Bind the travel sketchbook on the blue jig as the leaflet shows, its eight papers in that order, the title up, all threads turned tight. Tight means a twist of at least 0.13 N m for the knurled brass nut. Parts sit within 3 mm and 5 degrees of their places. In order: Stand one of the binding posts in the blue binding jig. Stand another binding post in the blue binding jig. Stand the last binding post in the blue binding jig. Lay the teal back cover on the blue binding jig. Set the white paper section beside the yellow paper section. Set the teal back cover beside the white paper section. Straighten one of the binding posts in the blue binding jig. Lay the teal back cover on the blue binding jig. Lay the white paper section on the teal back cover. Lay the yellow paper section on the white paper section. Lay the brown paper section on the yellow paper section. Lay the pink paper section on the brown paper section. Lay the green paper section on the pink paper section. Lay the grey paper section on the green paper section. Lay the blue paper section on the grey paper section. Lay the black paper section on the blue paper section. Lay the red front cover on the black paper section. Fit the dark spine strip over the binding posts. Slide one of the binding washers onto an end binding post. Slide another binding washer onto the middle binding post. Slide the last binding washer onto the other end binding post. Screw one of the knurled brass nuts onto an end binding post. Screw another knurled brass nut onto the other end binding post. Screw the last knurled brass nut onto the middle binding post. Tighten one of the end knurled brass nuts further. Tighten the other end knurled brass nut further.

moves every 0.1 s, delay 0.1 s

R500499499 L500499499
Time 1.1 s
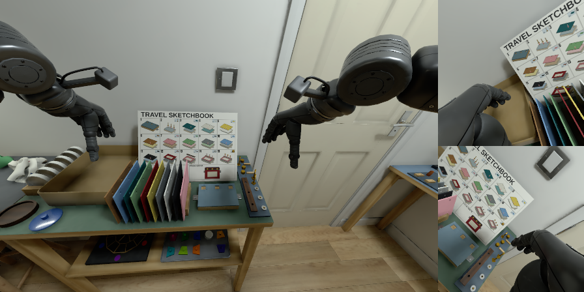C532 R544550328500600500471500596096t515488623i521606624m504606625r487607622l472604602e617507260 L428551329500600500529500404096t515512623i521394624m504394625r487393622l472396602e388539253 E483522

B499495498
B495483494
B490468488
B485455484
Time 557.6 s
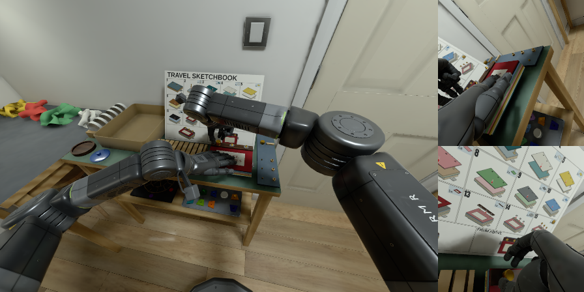C543 R500591357494600501562503578030t515524624i524570626m506567625r490541563l479539558e557544298 L495604318509599508422512438030t556396575i527357597m504346602r482355598l460377585e400585282 E504533

Rt500502500r500500502 Lm500523519
R501501498t502504500i500498499m500501500r500499502
R501502495499500499500t502507499i499496499m500498500
R502503494t501500501i500498500m500499501
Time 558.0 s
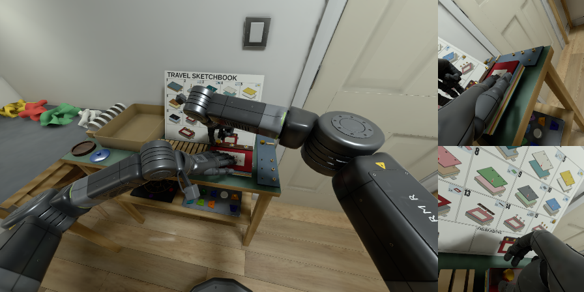C543 R500592357494600501562503578030t515523624i524568625m506568625r490540565l479539559e557545298 L495604318509599508422512438030t556396575i527357597m504347602r482355598l460377585e400585282 E504533

R501502495499500499500t500503500i500499500m500498500
R501501498500491500500t500503501i500499500m500498500
R501500499501473500500t500504499i500497499m500497499
R502499500502456500500t501509498i499494499m500494498r500501498l500500498
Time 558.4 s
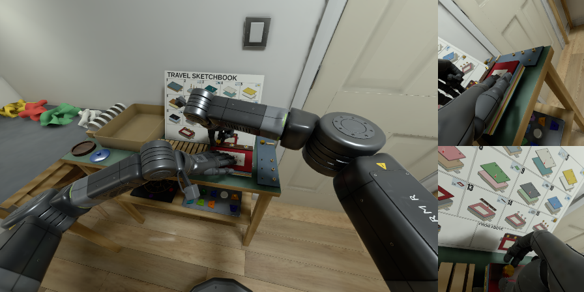C544 R500593355495600500557503582024t515527624i524566625m506566625r490540566l479539559e558545298 L495604318509599508422512438030t556396575i527357597m504347602r482355598l460377585e400585282 E504533

R502499499502448500500t500501500i499500500m501500500r500500501l501500500e548502495
R502499499503446500500t500505499i500499500m500499500r500500499l500500499
R502499499503446500500t499497501i501503501m500503501r500500501l500500501
R501499499503446501500l500500501
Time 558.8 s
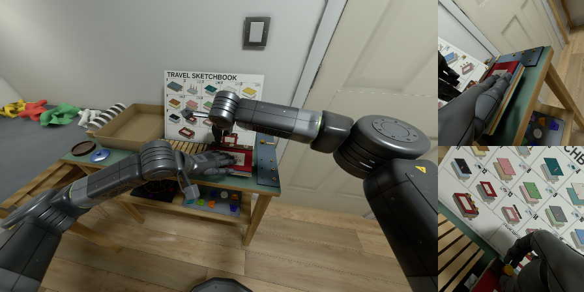C544 R500593355496600500494500600018t516531623i523564625m506563625r490540565l479539559e574546296 L495604318509599509422512438030t556396575i527357597m504347602r482355598l460377585e400585282 E504533

R501499500502448501500
R501499500502450501500e514513496 Lm500522518
R501499501503452501500
R501499501503453501500
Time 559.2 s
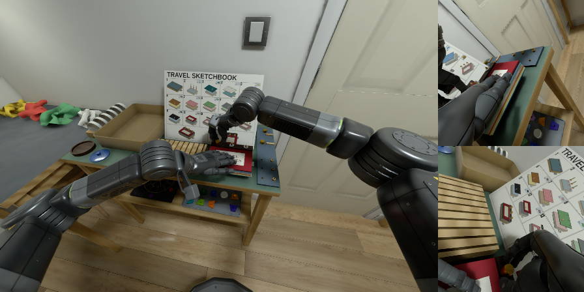C544 R500593355496600499433498574022t515528624i524565626m506565625r490540566l479539560e583551294 L495604318509599509422512438030t556396575i527357597m504347602r482355598l460377585e400585282 E504533

R501499501503451500500
R500499500503450500500
R500500499502463501500
R499500499501481501500 Lm500521518
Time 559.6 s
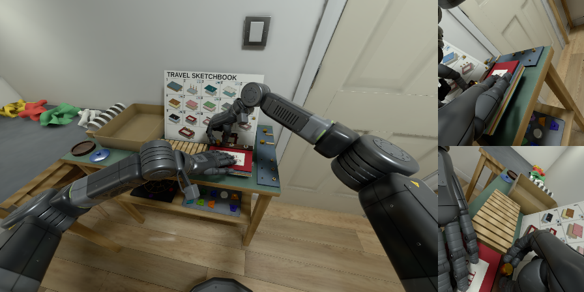C544 R500592355495600500402495521022t515528624i524565626m506565625r490540566l479539560e578557295 L495604318509599509422512438030t556396575i527357597m504347602r482355598l460377585e400585282 E504533

R501500499
hold
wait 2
Rt500501500i500497499m500499500
Rt500505500i500494499m500496500
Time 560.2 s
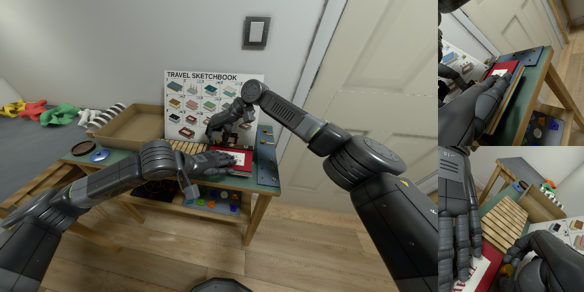C544 R500592355495600500401495512022t515528624i524565626m506565625r490540566l479539560e574558296 L495604318509599508422512438030t556396575i527357597m504347602r482355598l460377585e400585282 E504533

Ri500495500
Ri500496500m500496500
Rt500504500i499502500m500496500 Lm499522519
Rt500499500m500495500
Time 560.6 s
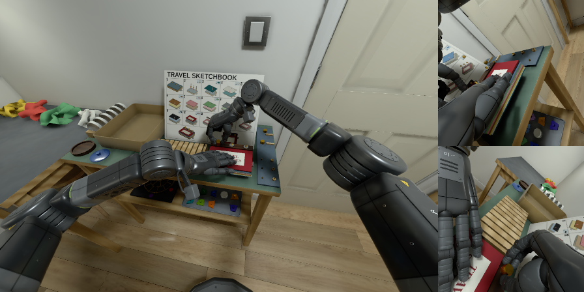C544 R500592355495600500401495512015t515532624i524561626m506561625r490540566l479539560e574558296 L495604318509599508422512438030t556396575i527357597m505347602r482355598l460377585e400585282 E504533

Rt500508498i499495499m500497499
Rt502518493i499488497m500493496r500500497l500500498
R500500499500501500500t502524491i498486496m499490495l501500497
R501499499499515500500t502520493i498490497m499492496r500500497
